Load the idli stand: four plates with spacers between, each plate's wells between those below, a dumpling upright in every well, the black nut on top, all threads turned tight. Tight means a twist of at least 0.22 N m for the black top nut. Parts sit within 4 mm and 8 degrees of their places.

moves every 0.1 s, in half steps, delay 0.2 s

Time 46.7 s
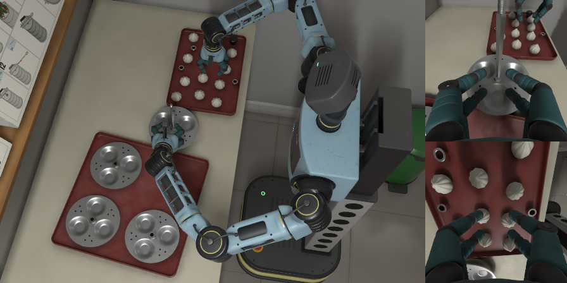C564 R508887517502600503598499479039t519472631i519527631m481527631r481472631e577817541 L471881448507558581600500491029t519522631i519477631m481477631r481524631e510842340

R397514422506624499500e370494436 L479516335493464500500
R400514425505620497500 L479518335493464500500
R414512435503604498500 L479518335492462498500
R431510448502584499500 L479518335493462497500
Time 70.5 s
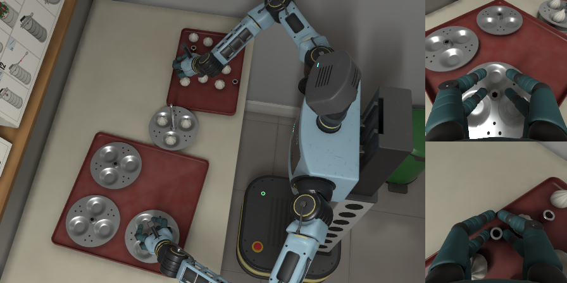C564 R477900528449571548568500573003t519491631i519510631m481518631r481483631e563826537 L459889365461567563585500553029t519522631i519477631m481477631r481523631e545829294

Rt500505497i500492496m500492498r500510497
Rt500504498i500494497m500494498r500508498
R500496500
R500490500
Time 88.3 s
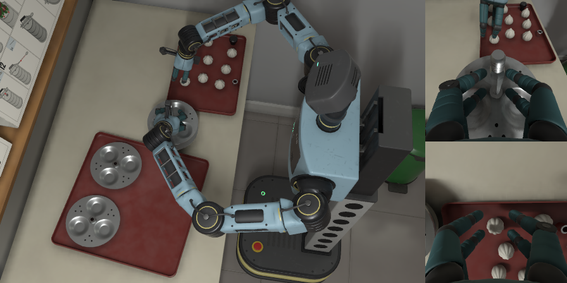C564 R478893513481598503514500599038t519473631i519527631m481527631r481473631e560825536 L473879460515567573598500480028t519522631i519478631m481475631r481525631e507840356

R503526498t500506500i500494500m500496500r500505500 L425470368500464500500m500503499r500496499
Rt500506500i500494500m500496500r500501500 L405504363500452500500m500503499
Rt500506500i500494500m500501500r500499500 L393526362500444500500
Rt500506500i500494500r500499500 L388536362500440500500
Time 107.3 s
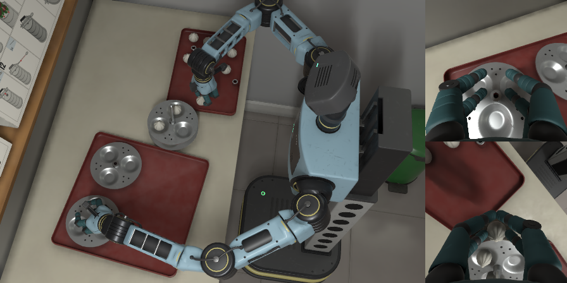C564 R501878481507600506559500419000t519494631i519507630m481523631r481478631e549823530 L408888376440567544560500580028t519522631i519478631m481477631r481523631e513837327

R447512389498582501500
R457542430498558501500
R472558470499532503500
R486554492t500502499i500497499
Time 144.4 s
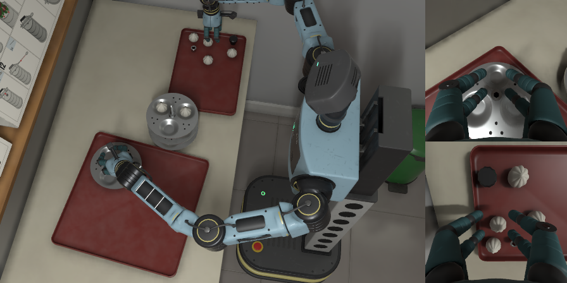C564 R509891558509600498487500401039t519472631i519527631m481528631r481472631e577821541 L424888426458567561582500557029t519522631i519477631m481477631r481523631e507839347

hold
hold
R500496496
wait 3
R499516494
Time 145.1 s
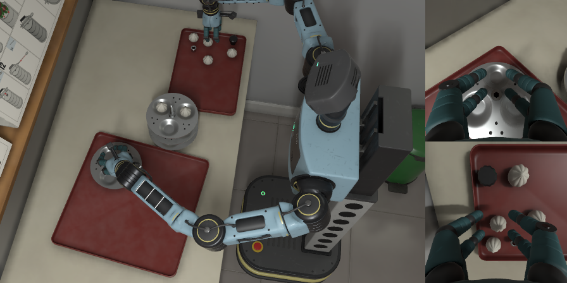C564 R508891558509600499487500401039t519472631i519527631m481528631r481472631e577820541 L423888426458567561582500557029t519522631i519477631m481477631r481523631e507839347

R498534492t500505500i500494500m500495500r500505500
R498548492
R499550494i500494500r500505500
R500536496t500504500i500494500m500496500r500505500
Rt500504500i500494500m500496500r500505500
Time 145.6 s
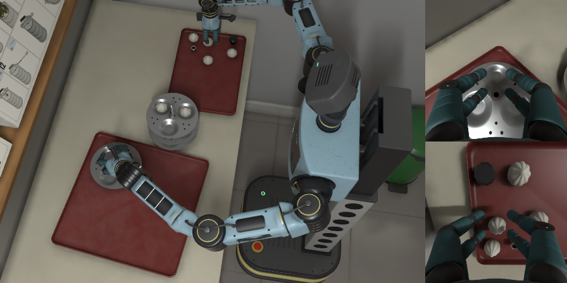C564 R508894558509600499487500401034t519475631i519525631m481526631r481474631e575821541 L424888426458567561582500557029t519522631i519477631m481477631r481523631e507839347

Rt500504500i500494500m500501500r500499500
Rt500504500i500494500r500499500
Rt500504500i500494500r500500499
Rt500504500i500494500r500501500
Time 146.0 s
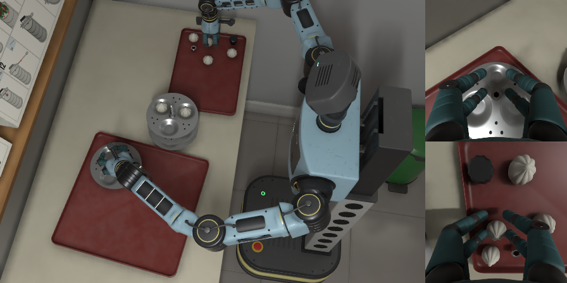C564 R507899557509600499487500401020t519480631i519517631m481523631r481477631e574822541 L424888426458567561582500557029t519522631i519477631m481477631r481523631e507839347

Rt500504500i500494500r500501500
R503498498t500504500i500494499r500499500
Rt500504500i500494499
Rt500504500i500496500
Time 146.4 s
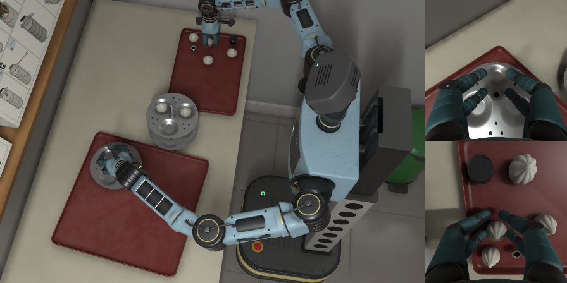C564 R507900557509600499487500401010t519485631i519511631m481524631r481476631e574823541 L423888426458567561582500557029t519522631i519477631m481477631r481523631e507839347

Rt500504500
Rt500504500
Rt500505500
Rt500505500
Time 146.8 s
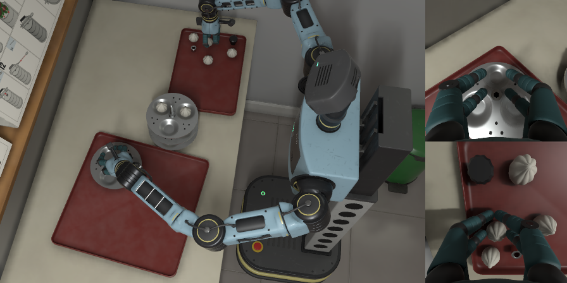C564 R508900557509600499487500401000t519490631i519505631m481524631r481475631e574822541 L423888426458567561582500557029t519522631i519477631m481477631r481523631e507839347

Rt500502498i500494497m500496499r500504499
R501492497t500502498i500493497m500495499r500505499
R501482497t500503498i500491497m500494499r500506499
R499458494500496500500m500494499r500506499
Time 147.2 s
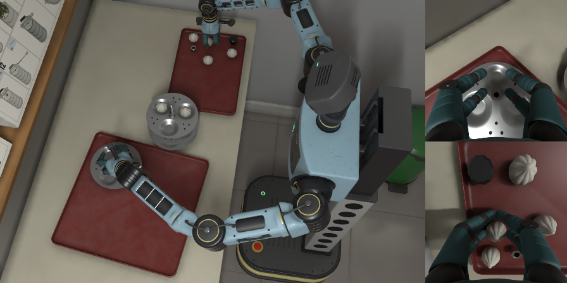C564 R508900557509600499487500401000t519493631i519506632m481524631r481476631e574822541 L423888426458567561582500557029t519522631i519477631m481477631r481523631e507839347

R497430488500490500500
R489406462500464500500
R477390427500432500500e498472501 Le500504504
R465382397500402500500i500494497
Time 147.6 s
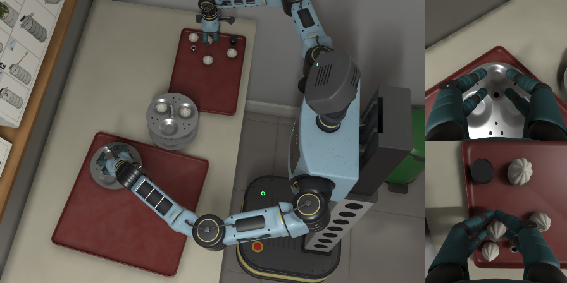C564 R507895557509600499489500401000t519492631i519504632m481523631r481477631e575821541 L423888426458567561582500557029t519522631i519477631m481477631r481523631e507839347

R457380379500384500500t500504499
R454380371499376498500t500503499
R454380366499372498500i500495497
R454386362499368498500
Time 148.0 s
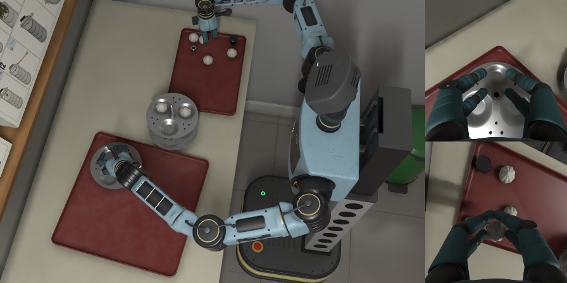C564 R503878544508600503531501405000t519492631i519504632m481522631r481477631e575817541 L424888426458567561582500557029t519522631i519477631m481477631r481523631e507839347

R452392356499366498500
R449402351500366500500e421458466
R448412345500364500500
R446428341500364500500
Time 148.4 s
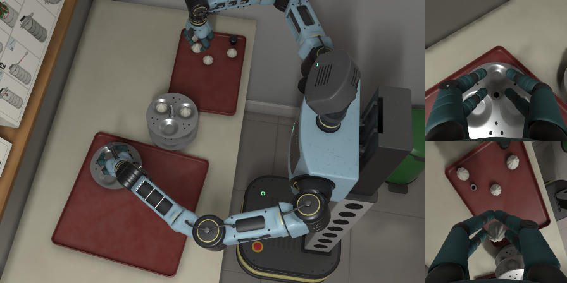C564 R495860523505600508586500449000t519492631i519504631m481522631r481478631e566813538 L423888426458567561582500557029t519522631i519477631m481477631r481523631e507839347

R445442337499364498500t500502498
R441458334497364499500
R441472330497366499500i500496498
R440486328497366499500i500496498e407482409
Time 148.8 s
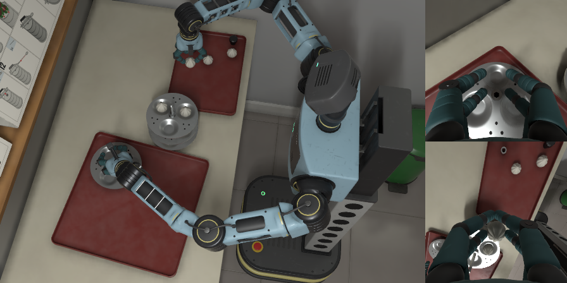C564 R486847498498600510598500520000t519491631i519504631m481522631r481478631e552806531 L423888426458567561582500557029t519522631i519477631m481477631r481523631e507839347

R440498328498366501500
R440512333498364501500
R443528340497360502500
R451554361496358500500
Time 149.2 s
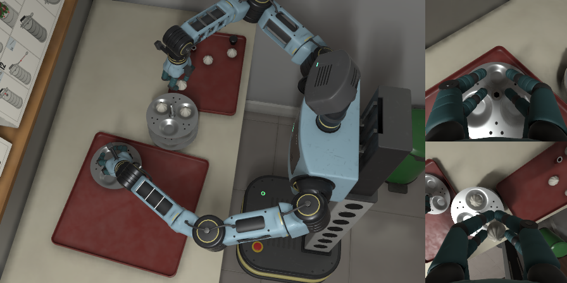C564 R478844475494600507566499575000t519491630i519504631m481522631r481478631e537803517 L423888426458567561582500557029t519522631i519477631m481477631r481523631e507839347

R460582388497358502500
R475606428497380502500
R490616471497414502500
R498608501498450501500t500502499
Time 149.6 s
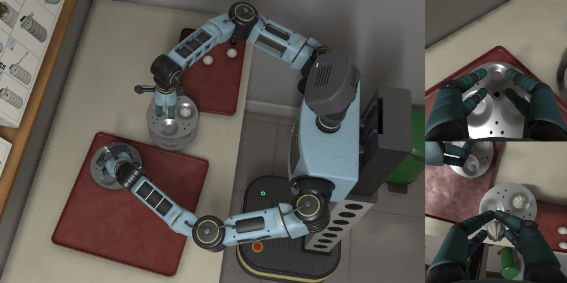C564 R469848450493600500495499600000t519491630i519504631m481522631r481478631e527806502 L423888426458567561582500557029t519522631i519477631m481477631r481523631e507839347

R503588512
R503558510
Ri500497498
hold
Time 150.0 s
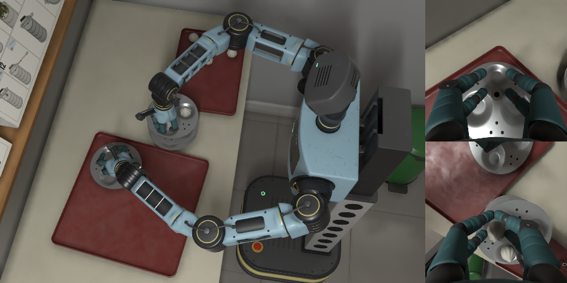C564 R467867445493600496449500586000t519491630i519504631m481522631r481478631e525815501 L423888426458567561582500557029t519522631i519477631m481477631r481523631e507839347

hold
hold
hold
R503500501
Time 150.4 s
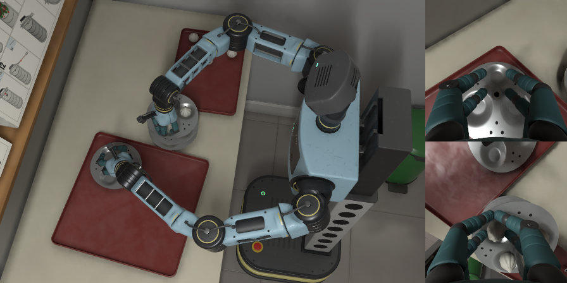C564 R467871445493600496448500586000t519491630i519504630m481522631r481478631e526816501 L423888426458567561582500557029t519522631i519477631m481477631r481523631e507839347

hold
R504502502
hold
R504500502
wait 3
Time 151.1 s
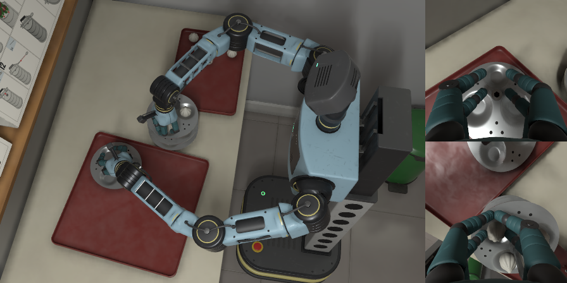C564 R467871446493600496449500586000t519491630i519504630m481522631r481478631e526817502 L423888426458567561582500557029t519522631i519477631m481477631r481523631e507839347

hold
R503502501
R503504501
Rt500496500i500504500m500498499r500502499
R502496499t500486501i500517501m500502500r500498500
R501470497t500480501i500525501m500505500r500495500
R495444499499502503500t500489501i500516501m500499501r500501501
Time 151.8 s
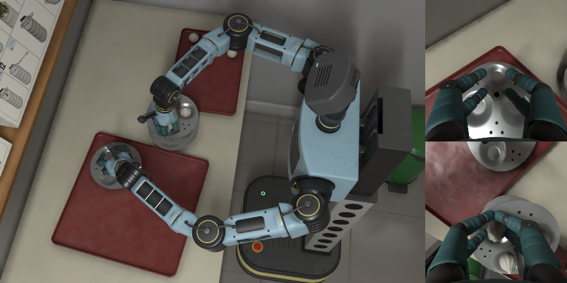C564 R467872446493600496449500586000t519490630i519505630m481522631r481478631e526817502 L423888426458567561582500557029t519522631i519477631m481477631r481523631e507839347

R480426529497508507500t500497500m500499501
R463422567494518513500m500498500r500502500
R452434609491528520500i500499500
R450450638488534523500t500501500
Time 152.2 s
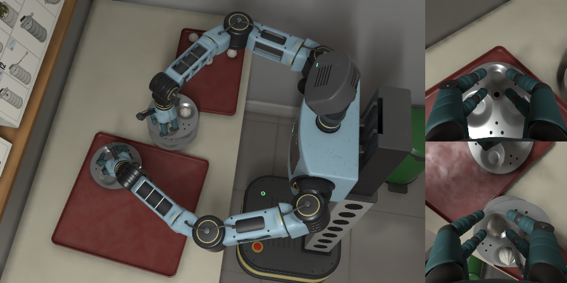C564 R467867446492600496449500586034t519474631i519524632m481524631r481476631e526814502 L423888426458567561582500557029t519522631i519477631m481477631r481523631e507839347

R460470653491538527500t500501500i500499499
R472486662492540529500t500501500
R494504663494540529500t500501500e582510593
R513520663494540529500t500501500i500499500 Le498494504
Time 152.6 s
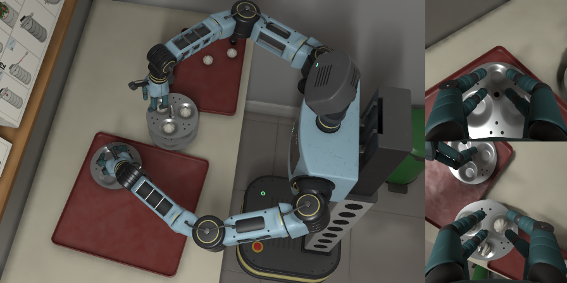C564 R459857462482598492462500592032t519476631i519524632m481523631r481477631e532812512 L423888426458567561582500557029t519522631i519477631m481477631r481523631e507839347

R533536658496540528500
R549548650496540528500
R563558642499538529500
R573564636500536528500
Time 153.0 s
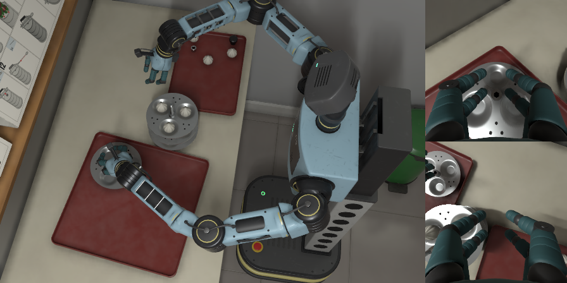C564 R457859491463593495486500599030t519477631i519523631m481523631r481477631e546814528 L423888426458567561582500557029t519522631i519477631m481477631r481523631e507838346

R577568631502534527500
R579572630503534524500
R580572627505534523500
R580572627506534525500
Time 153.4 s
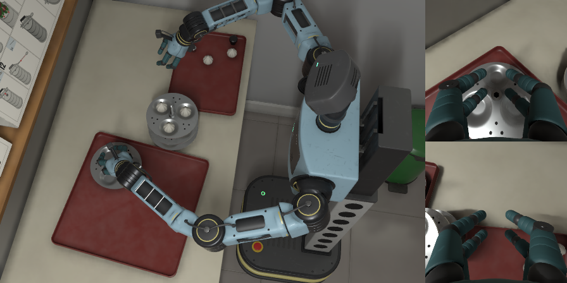C564 R467868514449586503506500600029t519477631i519522631m481523631r481477631e567819539 L423888426458567561582500557029t519522631i519477631m481477631r481523631e507838346

R579570625507534524500
R575566620507532524500
R564556602507528519500
R550544579507522515500
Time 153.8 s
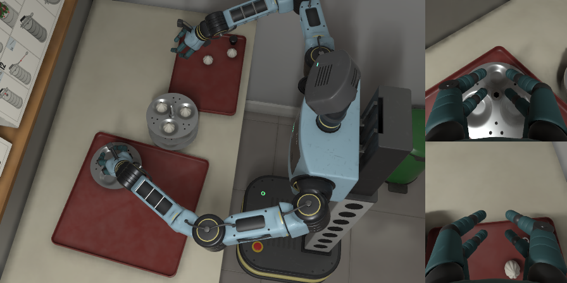C564 R478880535439578516525500597029t519477631i519522631m481523631r481477631e585821542 L424888426458567561582500557029t519522631i519477631m481477631r481523631e507838347

R532528549505514509500
R517514525
hold
hold
